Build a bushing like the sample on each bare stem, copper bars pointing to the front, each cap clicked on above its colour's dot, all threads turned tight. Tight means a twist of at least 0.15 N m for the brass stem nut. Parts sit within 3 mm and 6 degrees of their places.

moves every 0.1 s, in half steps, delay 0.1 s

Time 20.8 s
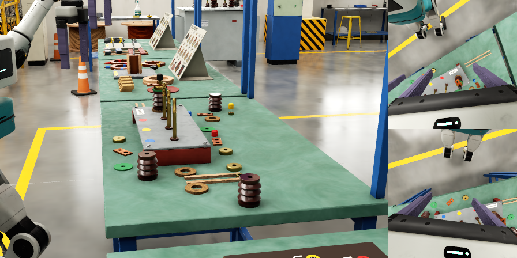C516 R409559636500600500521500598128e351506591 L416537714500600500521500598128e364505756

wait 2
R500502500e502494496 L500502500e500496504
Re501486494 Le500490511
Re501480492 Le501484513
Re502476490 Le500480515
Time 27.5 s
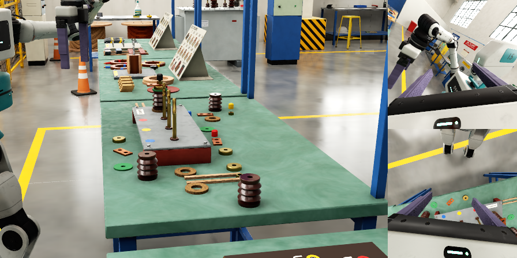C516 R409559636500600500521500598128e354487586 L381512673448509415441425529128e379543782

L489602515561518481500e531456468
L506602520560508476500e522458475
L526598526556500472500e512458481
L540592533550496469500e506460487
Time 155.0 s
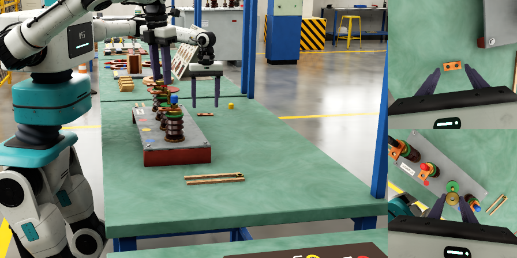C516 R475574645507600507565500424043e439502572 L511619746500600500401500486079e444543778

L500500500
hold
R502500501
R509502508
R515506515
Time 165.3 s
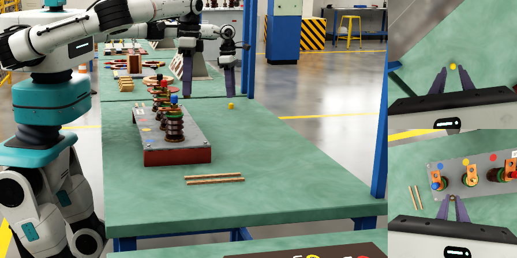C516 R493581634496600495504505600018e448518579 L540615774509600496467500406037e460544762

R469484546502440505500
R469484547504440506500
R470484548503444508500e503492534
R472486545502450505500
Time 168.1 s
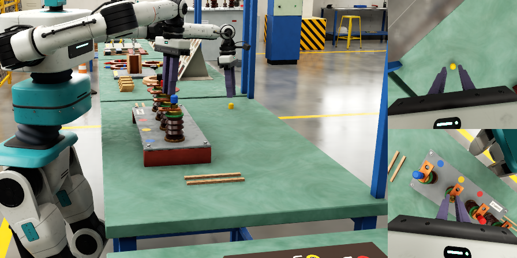C516 R479585649492599494438500578028e451521586 L540615774509599496467500406037e460544762

hold
R500500500501500498500
R500506500507500490500
R502508501512500483500
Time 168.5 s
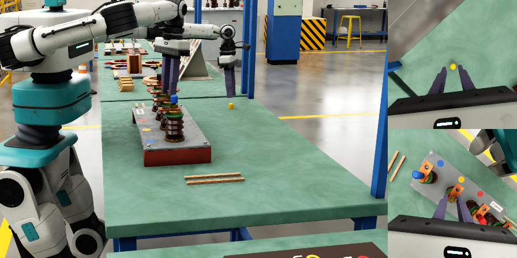C516 R479585649494600495438500578028e451521586 L540615774509599496467500406037e460544762

R500506500509500489500
hold
hold
hold
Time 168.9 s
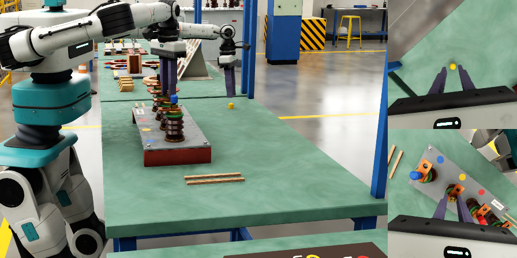C516 R479586649500600500438500578028e450521580 L540615774509599496467500406037e460544762

R500500500500500500472
hold
hold
hold
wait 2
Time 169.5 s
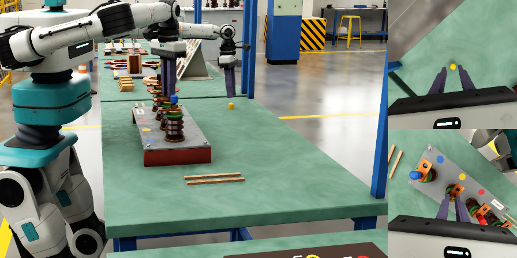C516 R479586649500600500438500578018e450521580 L540615774509599496467500406037e460544762

R500500500500508500500
R500500500500548500500
R500502500500590500500e495482502
R500502500500608500500
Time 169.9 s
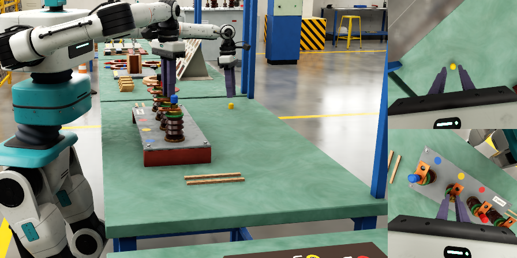C516 R479586649500600500460500592018e449519580 L540615774509599496467500406037e460544762

R500502500500612500500
R500502500500614500500
R500502500500612500500e492478503
R500502500500612500500
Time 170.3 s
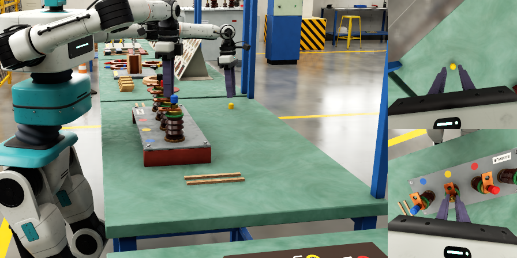C516 R479586649500600500534500594018e449516581 L540615774509599496467500406037e460544762

R500502500500612500500
R500502500501612498500
R500500500500614500500e491474507
R500500500500614500500
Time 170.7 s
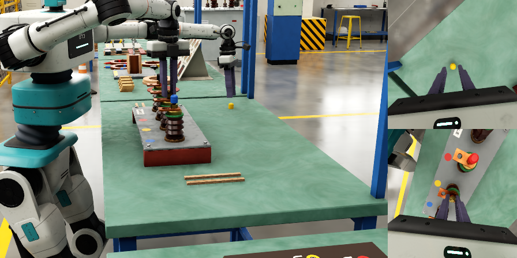C516 R479586649500600500597500524018e446510582 L540615774509599496467500406037e460544762

R500500500501612498500
R500500500500612500500e486472512
R500500500500612500500
R500500500500612500500
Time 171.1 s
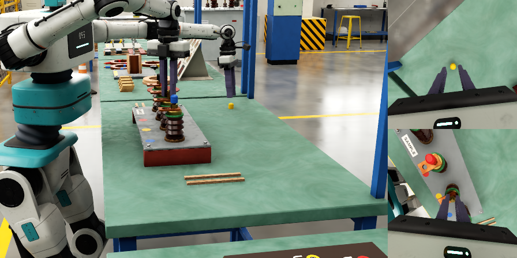C516 R479586649500600500581500441018e443504585 L540615774509599496467500406037e460544762

R500500500500612500500
R502500501500612500500
R502500501500614500500e483466523
R500500500500614500500
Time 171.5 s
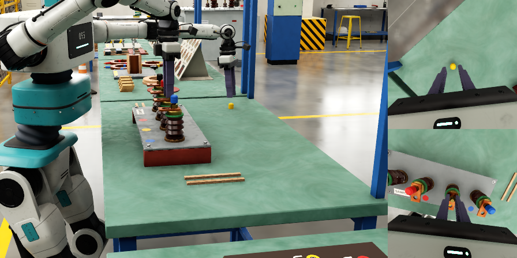C516 R479586649500600500507500400018e440498588 L540615774509599496467500406037e460544762

R500500500498612499500
R500500500498612499500
R500500500500612500500
R500500500500612500500
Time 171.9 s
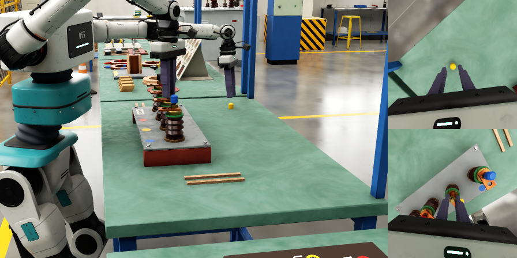C516 R479587649500600500428500431018e436492594 L540615774509600496467500406037e460544762

R500498500500604500500
R500498500500564500500
R500498500500522500500
hold
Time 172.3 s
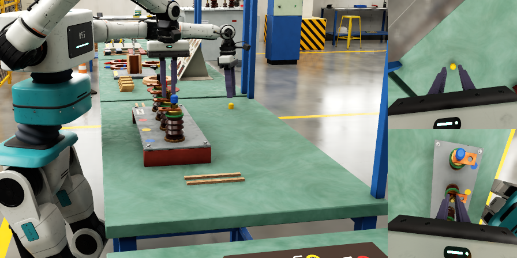C516 R479587649500600500401500485018e433488598 L540615774509600496467500406037e460544762

hold
hold
hold
hold
hold
R500496500
hold
hold
R500496500500500500510
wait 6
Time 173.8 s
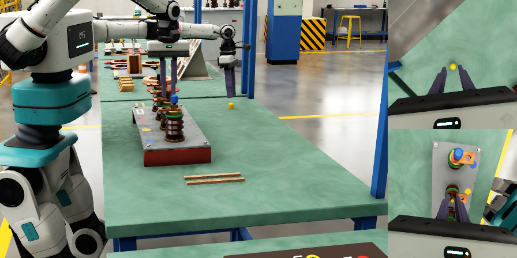C516 R479587649500600500401500485018e433488598 L540615774509600496467500406037e460544762

hold
hold
hold
R498502499500474500500
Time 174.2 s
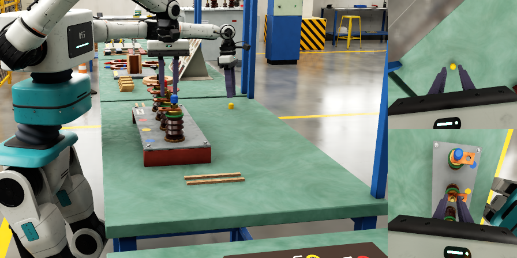C516 R479586649500600500401500485028e433488598 L540615774509599496467500406037e460544762

R498502499500426500500e511514485
R500500500500396500500
R499500502498390499500
R500500500498388499500
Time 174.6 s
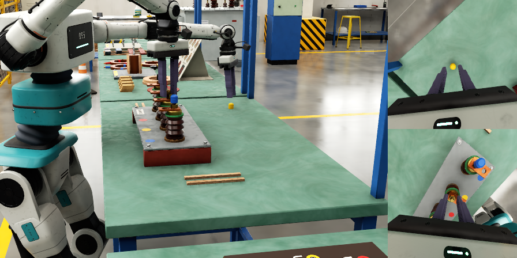C516 R479586649500600500426500433028e435491594 L540615774509599496467500406037e460544762

R500502500500388500500
R502500501500388500500
R500500500500388500500
R500500500500388500500
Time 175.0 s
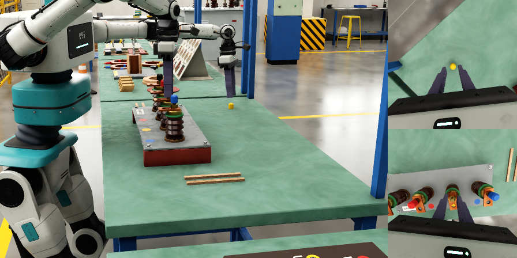C516 R479586649500600500515500401028e441500587 L540615774509599496467500406037e460544762

R500500500500388500500e513524486
R500500500500388500500
R500500500500388500500
R500502500500388500500
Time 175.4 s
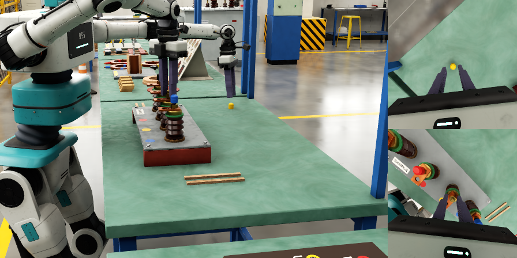C516 R479586649500600500585500448028e444506584 L540615774509599496467500406037e460544762

R500502500500386500500e510522491
R500500500499386502500
R500500500500388500500
R500500500500388500500
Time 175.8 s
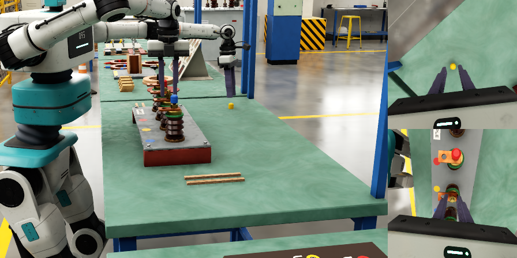C516 R479586649500600500595500532028e447511582 L540615774509599496467500406037e460544762

R498500499498388499500
R500500500500388500500e506518496
R500500500500388500500
R500500500500388500500
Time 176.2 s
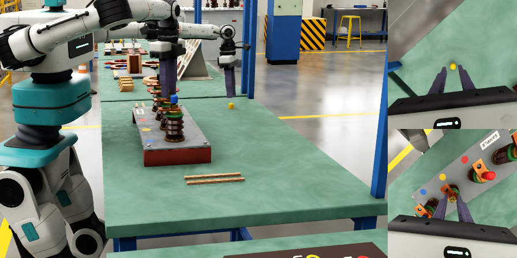C516 R479586649500600500537499593028e448516580 L540615774509600496467500406037e460544762

R500500500500388500500
R500500500498388499500
R499502502498386499500e504512502
R499500502500412500472
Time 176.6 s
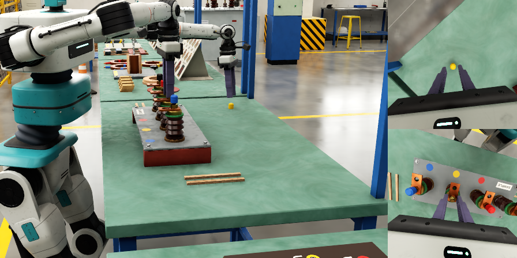C516 R479586649500600500452500588028e450520580 L540615774509599496467500406037e460544762

R500500500500460500500
hold
hold
hold
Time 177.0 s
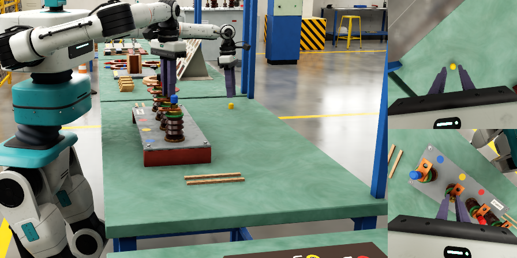C516 R479586649500600500437500578018e450521580 L540615774509599496467500406037e460544762

hold
R500500500500526500500
R500500500500572500500
R500500500500602500500
R500500500500612500500e494478504
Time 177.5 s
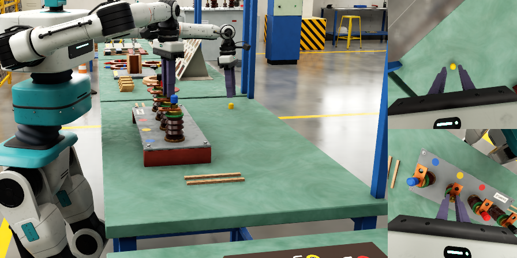C516 R479586649500600500470500595018e449519580 L540615774509599496467500406037e460544762

R500500500500614500500
R500500500500612500500
R500500500500612500500
R500500500500612500500e491476505
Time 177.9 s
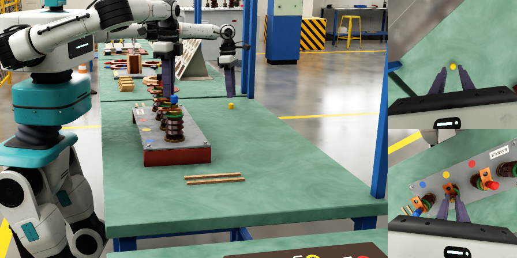C516 R479586649500600500553500585018e448515581 L540615774509599496467500406037e460544762

R500500500500612500500
R500500500500614500500
R500500500500614500500
R500500500500612500500e488472508
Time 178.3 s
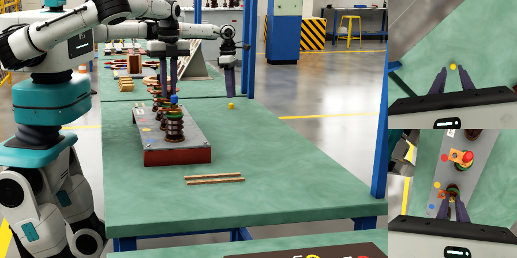C516 R479586649500600500599500513018e446510583 L540615774509600496467500406037e460544762

R500500500501612498500
R500500500500612500500
R500500500500612500500
R500500500500612500500
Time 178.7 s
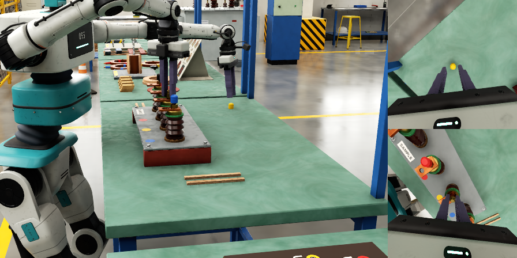C516 R479586649500600500574500433018e444504585 L540615774509599496467500406037e460544762

R500500500500612500500e484468517
R500500500500614500500
R500500500500614500500
R500500500498612499500
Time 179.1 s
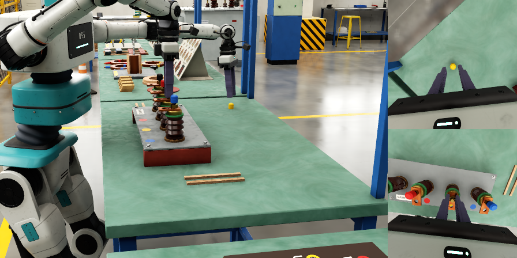C516 R479586649500600500496500400018e440498588 L540615774509599496467500406037e460544762

R500500500498612499500
R500500500500612500500
R499500502500612500500e477468534
R499500502500612500500
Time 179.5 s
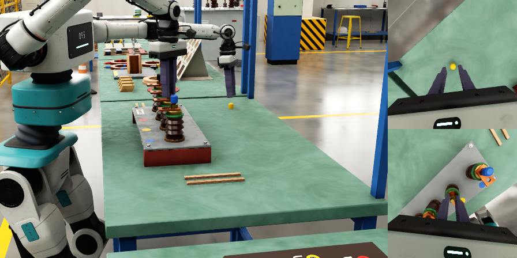C516 R479587649500600500421500439018e436491594 L540615774509600496467500406037e460544762

R500500500500586500500
R500500500500540500500
hold
hold
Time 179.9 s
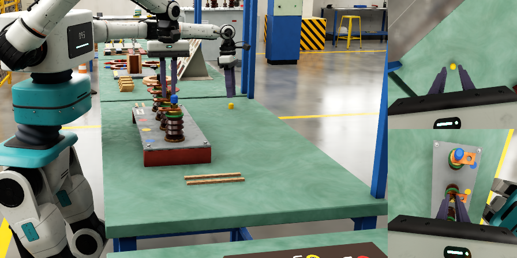C516 R479587649500600500401500485018e433489598 L540615774509600496467500406037e460544762

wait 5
R499502502500500500510
hold
hold
hold
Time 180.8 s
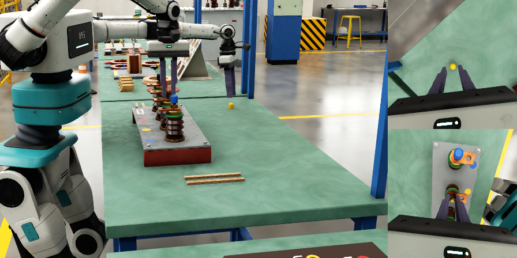C516 R479587649500600500401500485028e433489598 L540615774509599496467500406037e460544762

hold
L500500500
R501498498500474500500
R501498498500428500500
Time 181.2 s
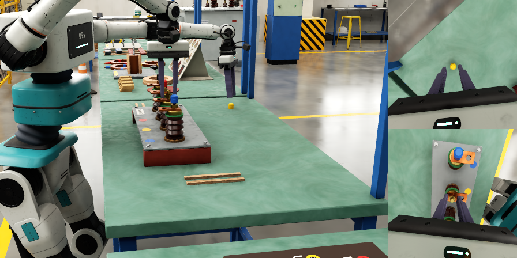C516 R479587649500600500403500476028e434489597 L540615774509599496467500406037e460544762

R500500500500398500500
R500502500500388500500
R500500500500388500500
R500500500500388500500
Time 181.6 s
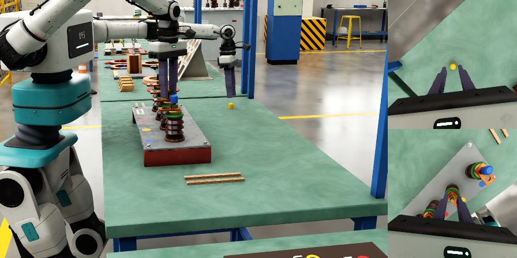C516 R479587649500600500452500412028e439495590 L540615774509599496467500406037e460544762

R502500501500388500500e515524480
R502500501500388500500
R500500500500388500500
R500502500500388500500
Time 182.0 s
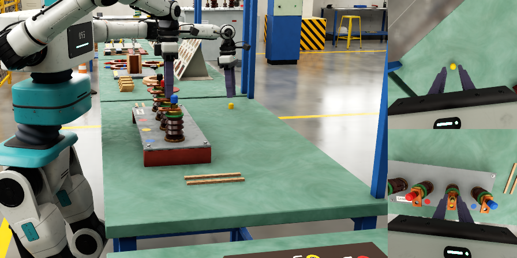C516 R479587649500600500536500407028e443502586 L540615774509599496467500406037e460544762

R500502500500388500500
R500500500500388500500e510524487
R500500500500388500500
R499500502500386500500
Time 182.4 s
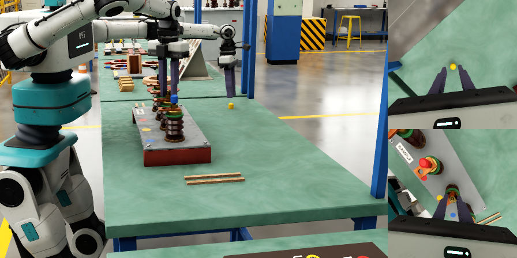C516 R479587649500600500594500467028e445508583 L540615774509599496467500406037e460544762

R500500500500386500500
R498500499500388500500e508520492
R498500499500388500500
R500500500500388500500
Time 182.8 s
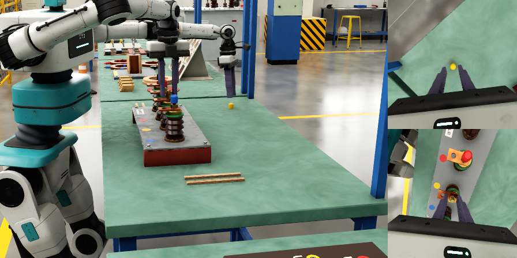C516 R479587649501600500586499552028e447513581 L540615774509599496467500406037e460544762

R500502500499388502500
R500502500499388502500e506516501
R500500500500388500500
R500498500500388500500
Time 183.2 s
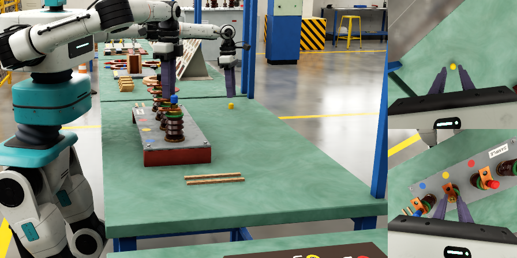C516 R479587649500600500516500599028e449518580 L540615774509599496467500406037e460544762

R500500500498388499500
R499502502500386500500
R500500500500412500472
R501500498500460500500
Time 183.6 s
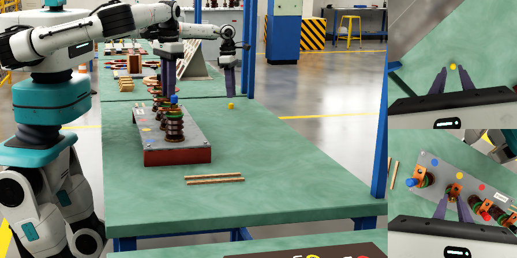C516 R479587649500600500440500580028e450522580 L540615774509600496467500406037e460544762

R500500500
hold
hold
hold
R500500500500526500500e497490501
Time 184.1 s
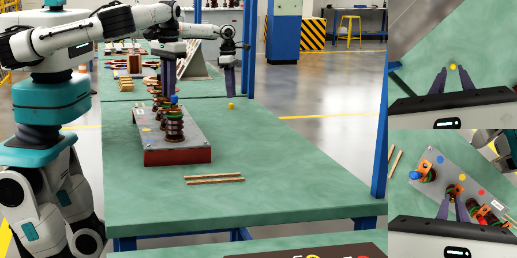C516 R479587649500600500437500578018e450522580 L540615774509599496467500406037e460544762

R500500500500572500500
R500500500500604500500
R500500500500612500500
R500500500500612500500e494478504
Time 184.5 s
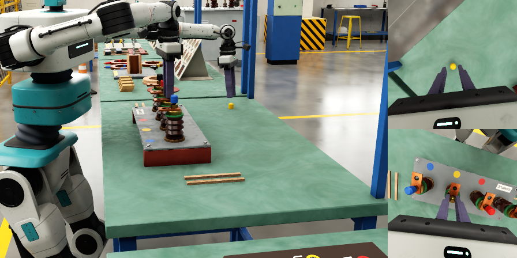C516 R479587649500600500480500598018e450520580 L540615774509599496467500406037e460544762

R500500500500612500500
R500500500500612500500
R500500500500612500500
R500500500500612500500e491474507
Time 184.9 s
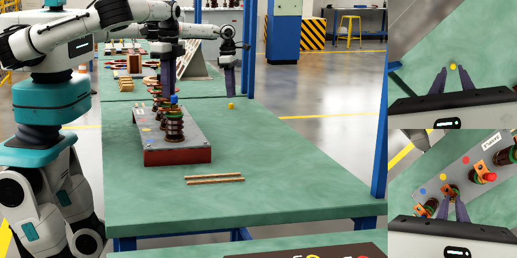C516 R479587649500600500570500571018e448515581 L540615774509599496467500406037e460544762

R500500500500614500500
R500500500500614500500
R500500500500612500500
R500500500500612500500
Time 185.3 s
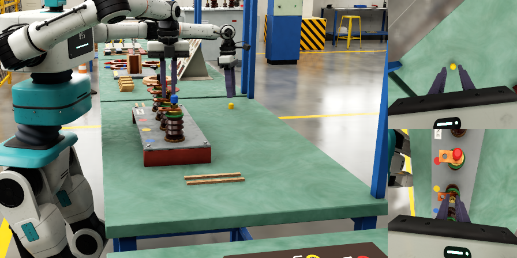C516 R479587649500600500600500492018e446509583 L540615774509599496467500406037e460544762

R500500500500612500500e488470512
R500500500500612500500
R500500500500614500500
R498500499500614500500
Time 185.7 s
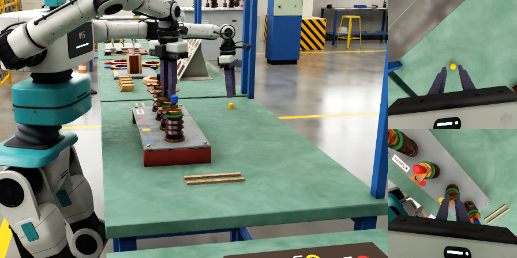C516 R479587649500600500558500418018e443503585 L540615774509599496467500406037e460544762

R498500499500612500500e485470520
R497500501500612500500
R499500502500612500500
R499500502500612500500
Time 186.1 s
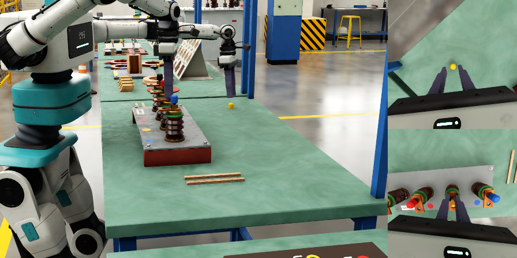C516 R480587649500600500485500401018e440498588 L540615774509600496467500406037e460544762

R499500502500612500500
R499500502500612500500e478470532
R499500502500612500500
R499500502500586500500
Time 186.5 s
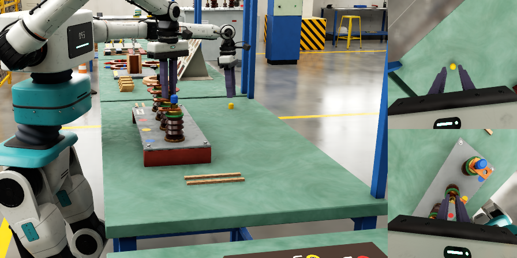C516 R479587649500600500415500448018e436492594 L540615774509600497467500406037e460544762

R499500502500540500500
hold
hold
R499500502500498500510
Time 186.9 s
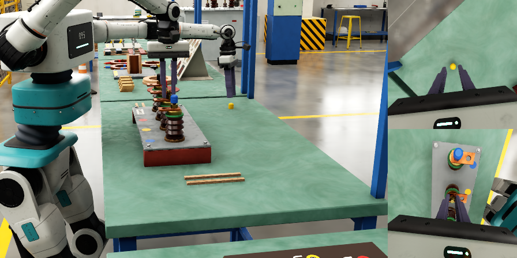C516 R479587649500600500401500485018e434489597 L540615774509599496467500406037e460544762

hold
hold
hold
hold
R501500498500500500500
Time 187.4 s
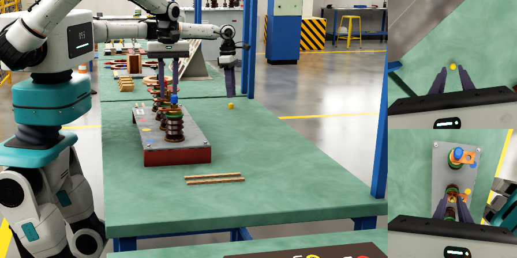C516 R479587649500600500401500485028e434489597 L540615774509599496467500406037e460544762

R501500498500492500500
R500500500500452500500
R500500500500408500500
R500500500500390500500
